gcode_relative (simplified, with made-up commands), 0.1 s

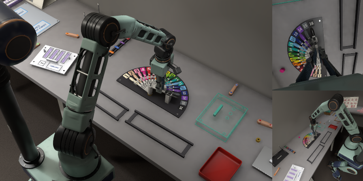R 530 56 80, 0 0 -100, -97 -23 0, 9. Base. Camera -277 -563 1238, 47 45 -76, 69 -72 0

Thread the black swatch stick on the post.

G91 G1 X-0.2 Y-0.1 Z-0.3 A-0.1 B0.1 C0.0 S23.1
